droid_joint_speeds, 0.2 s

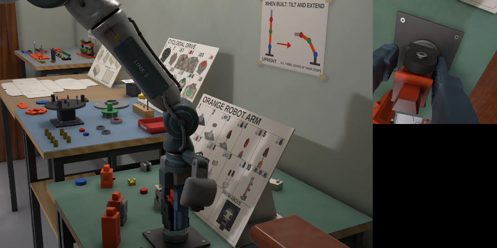R joints 23 79 65 0 36 157, 642 -254 56, 0 0 -100, 1 -100 0, 55. Torso joints 319. Base. Camera 212 -1135 567, 43 86 -27, 89 -45 0

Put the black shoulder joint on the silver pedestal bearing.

[0.03, -0.24, 0.15, 0.04, 0.11, -0.06, 0.39, 0.000, 0.000, 0.000, 0.00]
